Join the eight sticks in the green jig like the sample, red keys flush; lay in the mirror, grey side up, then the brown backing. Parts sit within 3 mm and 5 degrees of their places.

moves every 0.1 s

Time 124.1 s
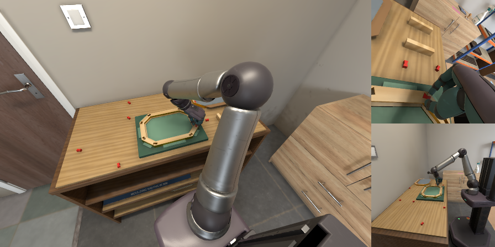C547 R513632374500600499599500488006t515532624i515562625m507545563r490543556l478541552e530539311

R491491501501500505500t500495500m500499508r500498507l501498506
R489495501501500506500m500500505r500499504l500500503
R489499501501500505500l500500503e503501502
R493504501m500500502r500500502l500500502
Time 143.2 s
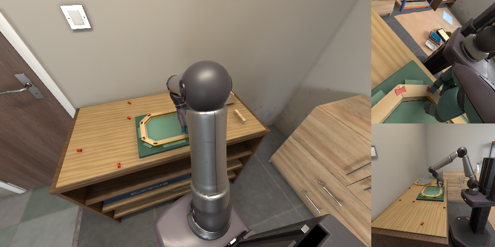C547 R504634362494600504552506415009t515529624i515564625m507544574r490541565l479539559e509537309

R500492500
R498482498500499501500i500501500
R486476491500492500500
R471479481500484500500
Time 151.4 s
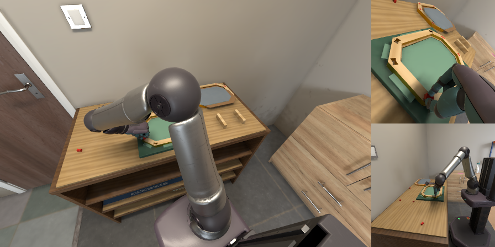C547 R448633353504600505582493558000t515536624i516553625m507545563r490543556l478541551e495538302

R502500500498500503500
R502501501497500504500
R503501501497500504500
hold
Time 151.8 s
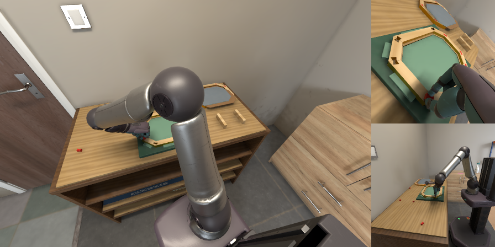C547 R448634353500600502582499558000t515536624i516553625m507545563r490543556l478541551e496537302

hold
hold
Rt502511496i502490496
Rt502507498i501494498
Rt502506498i501495498m500500501r500500501
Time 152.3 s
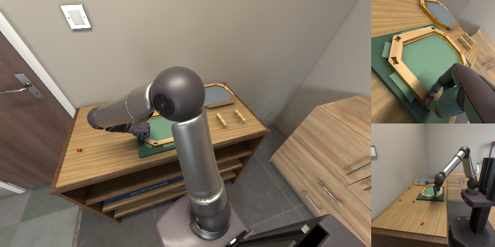C547 R448634353500600502582499558000t515536624i517553625m507545563r490543556l478541551e497537302

R501501499r500499501l500500501
Rt501506498m500499502
Rt501507498r500499501
Rt501509498i501493498m500499500
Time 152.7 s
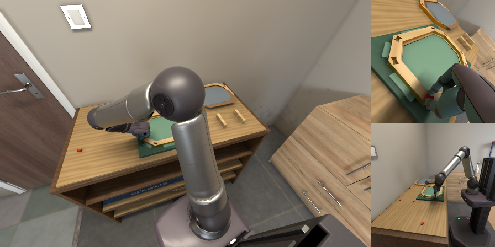C547 R448634353500600502582499558000t515535624i517554625m507544565r490542557l478541552e496537302

Rt501510497i501492497m500500499r500501499
Rt501511496i501490496m500501498l500500499
Rt501506498i501495498m500501500
R502500499t500499500i501500500m500500501r500499501l500500501
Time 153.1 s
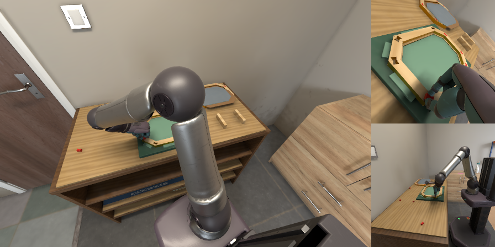C547 R448634353500600502582499558000t515536624i516554625m507545564r490543556l478541551e496537302

Rt500497500i500502500r500499501l500500501
Rt500496500i499504500
R501498500499500501500t500494500i498510500m500500502r500500502l501500501
R500494499t500494500i498512500r500497503l501498503
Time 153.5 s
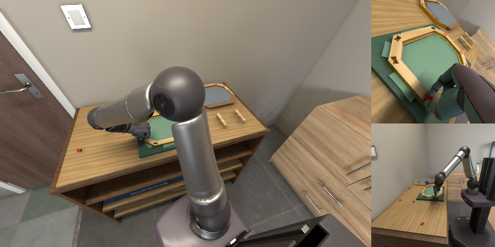C547 R449634353500600501582499558004t515531624i516557625m507545565r490542558l478541552e497537302

R498490498499500502500t500498500i498511500m500498505r500498506l501499502
R495489495498500503500i499503500m500499504r500499505l501498503
R493492494497500504500r500500504l501498503
R492496494497500504500i500498500m499500502
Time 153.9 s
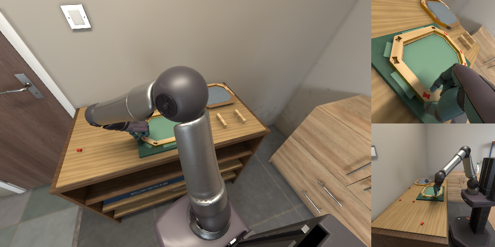C547 R447631351497600499582503558011t515529624i515566625m507543570r490540564l479539556e498536301

R494501495498500503500i500498500m499500502r500500502l500500502
R497506497m500500502
R500509498m500500502l500500501
R501510499m500500502l500500501
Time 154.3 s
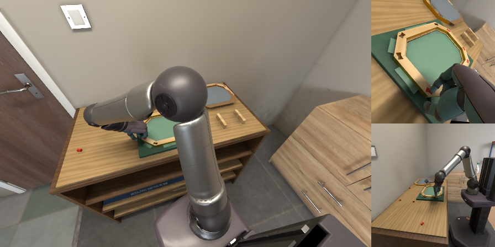C547 R445632350494600497582506558010t515529624i515565625m506543572r490540566l478538558e497537301

R502507499m500500502
Rl501501501
R501497500m500501501
R500486499i500501501
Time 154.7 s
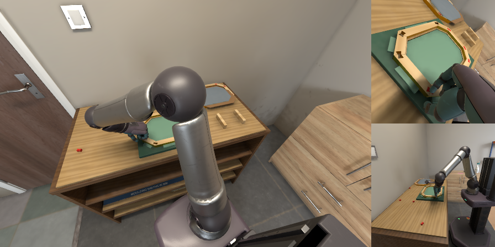C547 R445634350494600498582506558009t515529624i515564625m506543574r490540566l479539559e497537302

R491478498500496500500
R475476494500490500500
R456484490501483499500e486506507
R441493487501478499500
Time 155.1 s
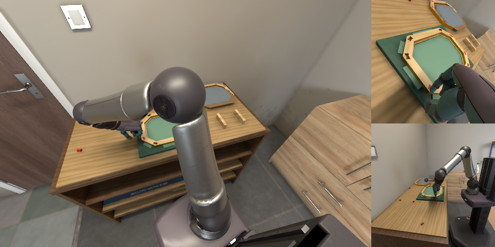C547 R437627349495600497575506566010t515529624i515565626m506544574r490540566l479539559e496537301

R433500485501475499500
R430502484501473499500
R430503484502472499500
R430503484502473499500
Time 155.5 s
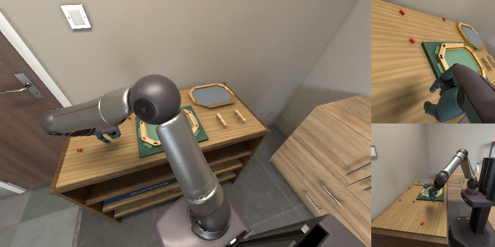C547 R413627343498600497551503586010t515529624i515565626m506544574r490540566l479539559e484543305

R430503484502473500500e462524506
R429502484502473500500e462526505
R434502486502474500500e465526503
R443502487502478500500e469524500
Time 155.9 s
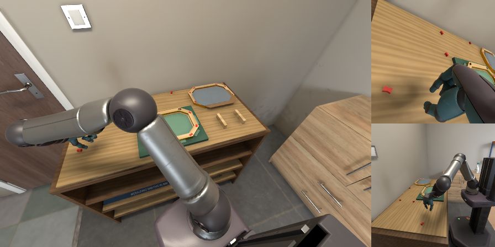C547 R388628338501600499520501598010t515529624i515565626m506544574r490540566l479539559e470552307

R458505490502483501500
R475510494501490501500
R488511498501495501500
R496507500
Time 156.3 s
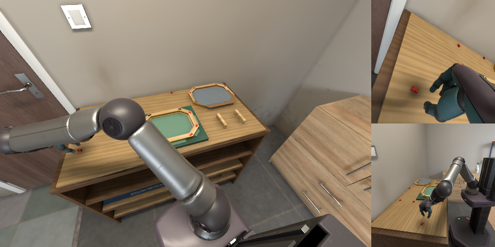C547 R376631335501600501505499600010t515529624i515565626m506544574r490540566l479539559e464558306

hold
hold
hold
hold
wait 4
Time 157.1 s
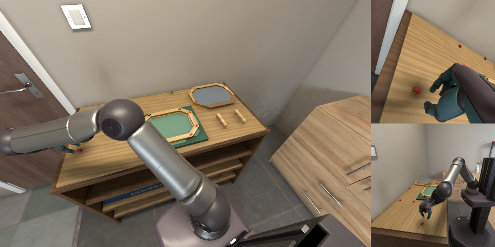C547 R376632336500600501505499600010t515529624i515565626m506544574r490540566l479539559e463558306

R498501503499499500500
R495505507
R491511512499499500500
R489516513500499500500
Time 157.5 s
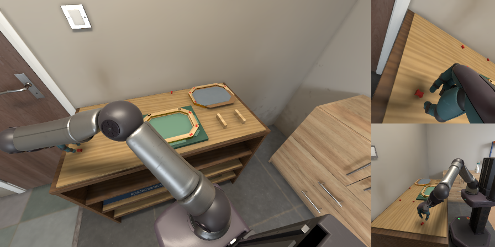C547 R373635338500600500503500600010t515529624i515565626m506544574r490540566l479539559e462560307

R491518510500498500500
R495519506
R499516503
R501512501500500501500
